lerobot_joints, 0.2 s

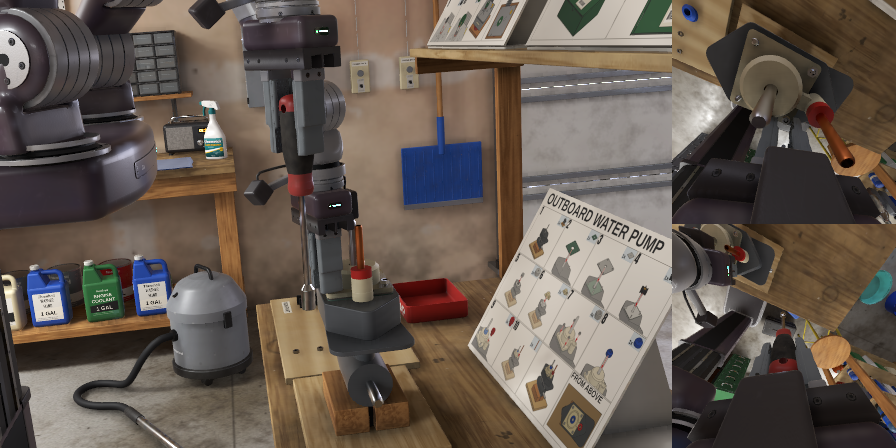R joints 23 -1 22 116 0 44 -58, 330 -306 432, -1 0 -100, 58 -82 -1, 32. L joints -46 47 23 80 0 30 62, 368 -133 226, 0 0 -100, 26 -96 0, 19. Torso joints 992. Base. Camera 267 -1110 533, 12 97 -23, 99 -14 -7
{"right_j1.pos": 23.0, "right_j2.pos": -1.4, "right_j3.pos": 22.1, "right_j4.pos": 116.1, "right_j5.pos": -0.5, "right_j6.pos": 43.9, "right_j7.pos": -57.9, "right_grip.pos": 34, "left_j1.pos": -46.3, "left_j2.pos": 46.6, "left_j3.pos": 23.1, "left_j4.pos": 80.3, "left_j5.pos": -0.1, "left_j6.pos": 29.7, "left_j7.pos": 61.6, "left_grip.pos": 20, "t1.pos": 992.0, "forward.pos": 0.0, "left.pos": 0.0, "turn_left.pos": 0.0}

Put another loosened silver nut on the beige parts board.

{"right_j1.pos": 23.0, "right_j2.pos": -1.4, "right_j3.pos": 22.1, "right_j4.pos": 116.1, "right_j5.pos": -0.5, "right_j6.pos": 43.9, "right_j7.pos": -57.9, "right_grip.pos": 24, "left_j1.pos": -46.3, "left_j2.pos": 46.7, "left_j3.pos": 22.9, "left_j4.pos": 80.1, "left_j5.pos": -0.1, "left_j6.pos": 30.0, "left_j7.pos": 61.6, "left_grip.pos": 0, "t1.pos": 992.0, "forward.pos": 0.2, "left.pos": -0.1, "turn_left.pos": 0.0}
